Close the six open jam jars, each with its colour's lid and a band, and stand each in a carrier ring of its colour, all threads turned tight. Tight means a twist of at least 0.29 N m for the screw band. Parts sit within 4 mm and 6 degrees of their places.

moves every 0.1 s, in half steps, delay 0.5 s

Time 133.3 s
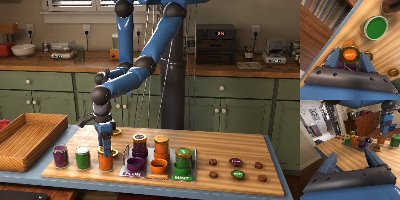C521 R466638619558517420419500441086e461633741 L454660526500600500469500595059e493592594

L500506498500584500500
L500506498500586500500
L500504498500586500500
L500504498500584500500
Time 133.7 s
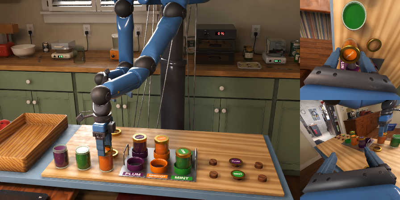C521 R466638619558517420419500441086e461633741 L454660526500600500532500595059e493593595

L500506500500584500500
L500506500500586500500
L500504500500586500500
L498504500500584500500
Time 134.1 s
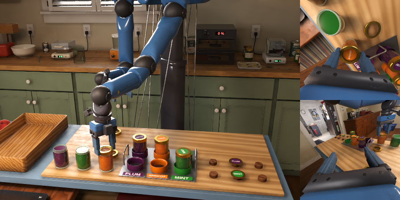C521 R466638620558517420419500441086e461633741 L454660526500600500582500557059e493592594

L498506500500584500500
L500506500500586500500
L500506502500586500500
R500500500 L500506502500584498500
